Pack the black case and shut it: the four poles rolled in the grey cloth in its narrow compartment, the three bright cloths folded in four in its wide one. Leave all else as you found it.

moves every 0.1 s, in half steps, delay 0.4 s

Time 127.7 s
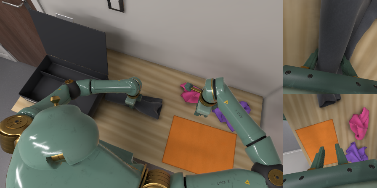C566 R561700321500600500536500593030e586641252 L489761354500600500536500593056e417704347

L499500498500500500494
hold
hold
hold
L500498500500500500494
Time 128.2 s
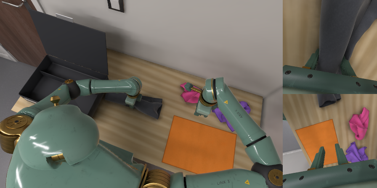C566 R561700321500600500536500593030e586641252 L489761354500600500536500593048e417704347

hold
L500500500
hold
hold
hold
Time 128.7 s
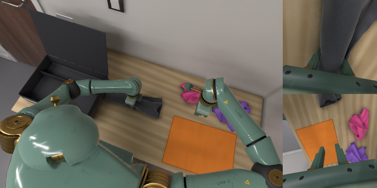C566 R561700321500600500536500593030e586641252 L489761354500600500536500593047e417704347

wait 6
L499492498
L499482498
L499468496
L496458495
L496450495500500500494
L496448493
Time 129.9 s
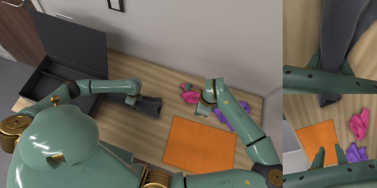C566 R561700321500600500536500593030e586641252 L489760354500600500536500593047e417704347

L495446491
L495448491500500500494
L495448491
L495450491
L497470492
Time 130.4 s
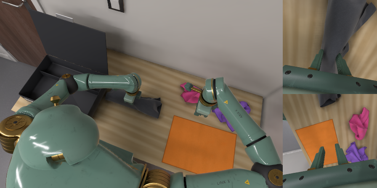C566 R561700321500600500536500593030e586641252 L488747352500600500536499593036e416698351

L499490496
hold
hold
hold
R492504503500500500505 L494498500500500500503
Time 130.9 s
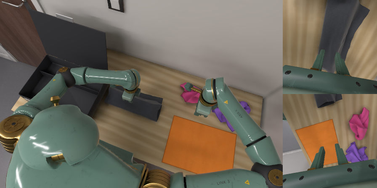C566 R561700321500600500536500593030e586641252 L487736350501600500536499593030e416690355

R483512506500500500518 L487500504500500500513
R466522513 L476500510
R453530522500500500518 L466500513500500500514
R441540526 L457502516
R436546528500500500517 L452502520500500500513
R432548531 L452500520
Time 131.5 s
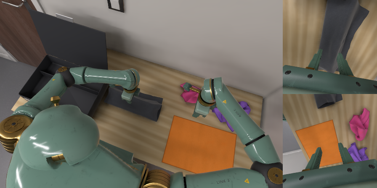C566 R560701321500600500536500593048e586641253 L486736351500600500536499593043e414689356

R432548531502500499518 L452500520500500500514
R432548531 L450502521
R432550529501500502509 L449502519499500503513e453506497
R437554527 L449502519
R443558525 L452502520500500500510
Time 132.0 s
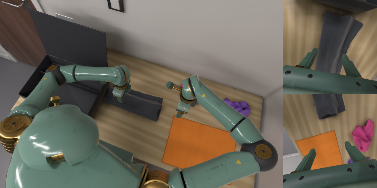C566 R542714330500600499536501593097e581644273 L473736356501600501536499593083e400689358

R454558520 L458502518500500500500
R465554514 L463500515501500502503
R475540508 L474500511
R485524505 L485500505
R494510502 L492500503
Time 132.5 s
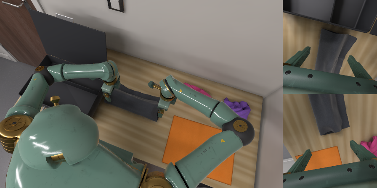C566 R526728336500600499536501593110e574651287 L461737361501600500535500593107e389690357

hold
hold
L499498498
R500500500 L499500498
R500508500 L500508500
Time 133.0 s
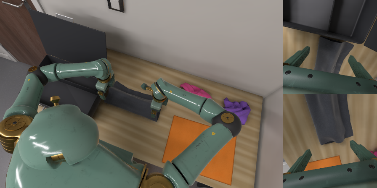C566 R520737339500600499536501593110e570657293 L455737364500600500536500593110e383690356

R500518500 L502518499
R500536500502502499500 L502536499
R499550498 L502550499
R499556498 L504556499500502500500
R500554500 L503552497
R500540500 L501540497
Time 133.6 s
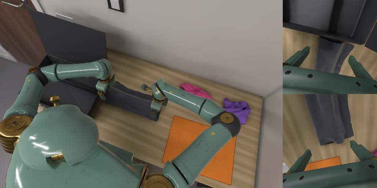C566 R520739339500600500536500593110e570658293 L455739364500600500536500593110e383691356

R497524499 L500524500
R499512498 L500510500
Le498510494
hold
R500498500
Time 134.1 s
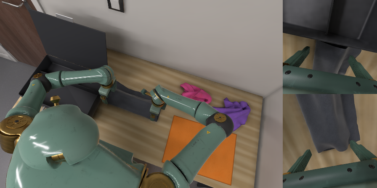C566 R520753339500600500536500593110e569666294 L455753364499600500536500593110e385699352

hold
hold
L499500498
R500502500 L499504498
R500506500 L500506500
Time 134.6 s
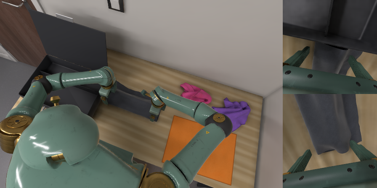C566 R520755339500600500536500593110e568667294 L455755364500600500536500593110e385701351

R499508498 L500508500
R499510498 L500510500
R499510498 L499510498
R500510500 L499510498
R500510500 L500510500
R499510498 L500510500
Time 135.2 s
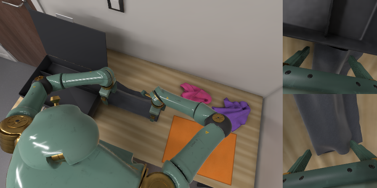C566 R520756339500600500536500593110e568668295 L455756364500600500536500593110e385702350

R499508498 L499510498
R500508500 L499510498
R500508500 L500510500
R499506498 L500508500
R499504498
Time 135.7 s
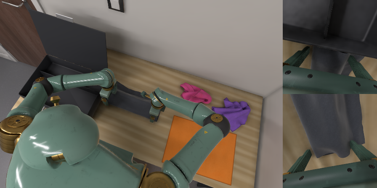C566 R520759339500600500537500593110e568670295 L455759364500600500536500593110e385703349

L499500498499500498500
hold
hold
hold
hold
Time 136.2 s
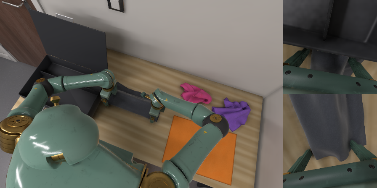C566 R520761339500600500536500593110e567671295 L455761364500600500536500593110e385704349

R500500500
L500500500
R500502500 L500502500
R500504500500500500491 L499502498500500500491
L499502498
hold
L500500500
R499500498500500500491 L500500500500500500491
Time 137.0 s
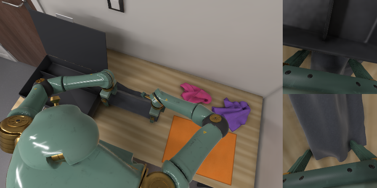C566 R520762339500600500537500593110e567672295 L455762364500600500536500593108e385705348

R499502498
R499504498500500500491 L500502500500500500491
hold
L499502498
hold
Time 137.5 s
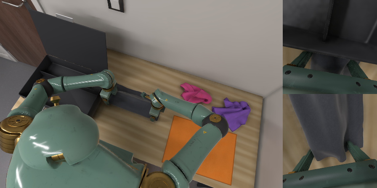C566 R520762339500600501536499593092e567672295 L455762364500600500536500593092e385705348

hold
R499502498 L500504500
hold
L499502498
hold
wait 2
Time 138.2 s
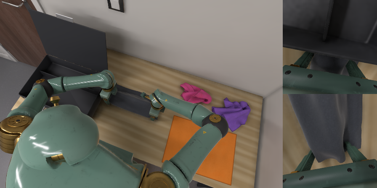C566 R520762339500600501536499593083e567672295 L455763364501600500536500593083e385705348

hold
hold
hold
hold
hold
R499504498
hold
R499502498
L499504498
hold
L499502498
hold
hold
hold
R499504498
hold
R499502498
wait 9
R499504498
hold
R499502498
hold
hold
hold
hold
hold
hold
hold
R499504498
hold
R499502498
R499502498498500501490 L500504500500500500490
hold
L500502500
R499504498 L499502498498500501500
R499504498498500501491 L499502498498500501491
R499502498
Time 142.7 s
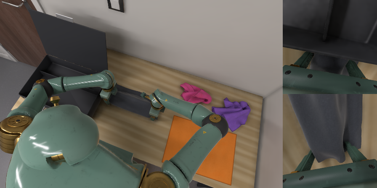C566 R520762339500600501536499593073e567672295 L455763364501600501536499593073e385705348

R499502498498500501491 L499502498500500500491
hold
L499502498498500501500
hold
hold
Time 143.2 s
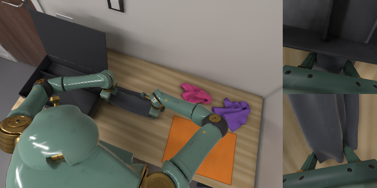C566 R520762339500600501536499593064e567672295 L455763364500600500536500593064e385705348

hold
hold
hold
hold
hold
hold
L499504498
hold
L499502498
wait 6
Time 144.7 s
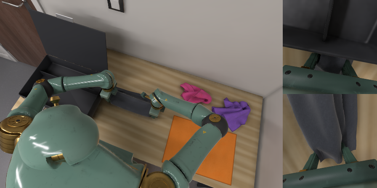C566 R520762339500600501536499593055e567672295 L455763364500600500536500593055e385705348

L499504498
hold
L499502498
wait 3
L499504498
hold
L499502498
R499504498
hold
hold
R499502496
L499504498
hold
L499502498
R499504498
hold
R499502498
L499504498
hold
L499502498
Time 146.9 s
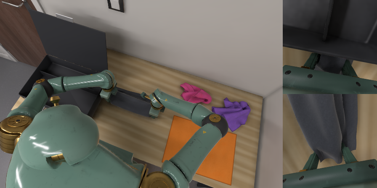C566 R520762339500600501536499593055e567672295 L455763364500600500536500593055e385705348

R499504498
hold
L499504498
R499502498
L499502498
hold
R499504498
hold
R499502498500500500490 L499504498500500500491
hold
L499502498498500501497
R499504498
R499504498498500501491 L499502498498500501493
hold
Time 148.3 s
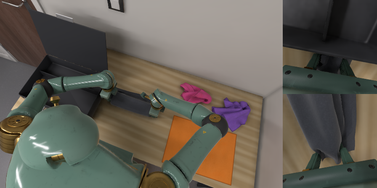C566 R520762339500600501536499593045e567672295 L455763364500600501536499593047e385705348

R499502496498500501490 L499504498498500501490
hold
R499504498498500501491 L499502496500500500491
hold
R501502497500500500491 L499502498498500501491
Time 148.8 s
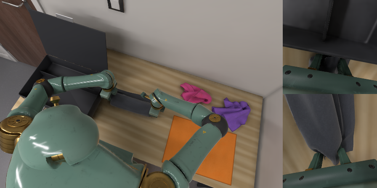C566 R520762339500600501536499593028e567672295 L455763364500600500536500593028e385705348

hold
R499504498498500501497 L499504498
hold
R499502498500500500491 L499502498500500500495
L500502500500500500495
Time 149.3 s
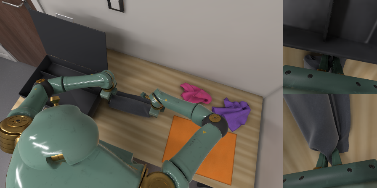C566 R520762339500600501536499593011e567672295 L455763364500600500536500593010e385705348

L499504498
hold
L499502498
L499502498498500501490
hold
hold
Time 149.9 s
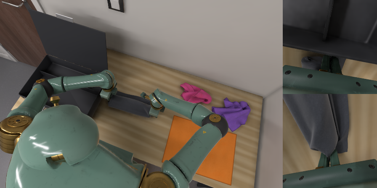C566 R520762339500600501536499593005e567672295 L455763364500600501536499593004e385705348

hold
L499504498
hold
hold
R499504498 L499502498
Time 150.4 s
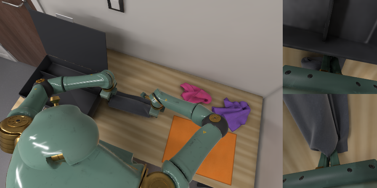C566 R520762339500600501536499593005e567672295 L455763364500600500536500593003e385705348

hold
hold
hold
hold
hold
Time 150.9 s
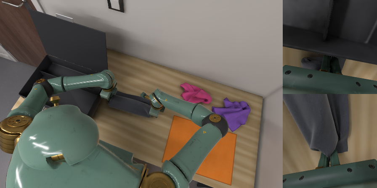C566 R520762339500600501536499593005e567672295 L455763364500600500536500593003e385705348

R499500498 L501500497
R499496498 L501496497
R500490500 L501488497
R498484501 L500482500
R497480499 L499480498
R497478499 L501478497500500500500
R498476501 L502476499
R498478501 L502478499
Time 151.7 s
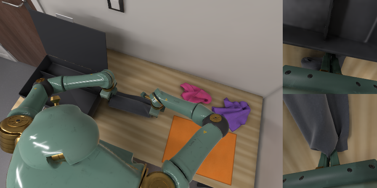C566 R520761339500600501536499593005e567671295 L455761364500600500536500593003e385704349

R498478501 L501480497
R498480501 L501480497
R497484499 L501484497
R497490499 L501488497
R498494501
